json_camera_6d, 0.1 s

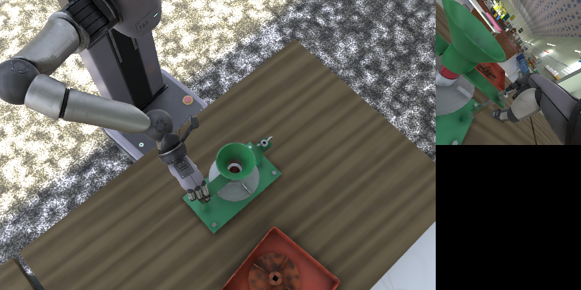R -43 114 1012, 17 59 79, 53 62 -58, 28, tips 12 10 105, 14 65 105, 5 37 63, -8 34 56. Base. Camera 1139, 0 -37 -93
{"arm": {"position": [-0.043, 0.114, 1.012], "rotation": [0.834, -0.511, 0.207, 0.525, 0.621, -0.581], "gripper": 0.028, "thumb": [0.012, 0.010, 0.105], "index": [0.014, 0.065, 0.105], "middle": [0.005, 0.037, 0.063], "ring": [-0.008, 0.034, 0.056]}, "base": [0.000, 0.000, 0.000]}

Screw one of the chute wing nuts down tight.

{"arm": {"position": [-0.070, 0.103, 1.017], "rotation": [0.835, -0.509, 0.207, 0.523, 0.622, -0.583], "gripper": 0.030, "thumb": [0.013, 0.010, 0.105], "index": [0.013, 0.070, 0.105], "middle": [0.005, 0.037, 0.062], "ring": [-0.008, 0.034, 0.056]}, "base": [0.000, 0.000, 0.000]}
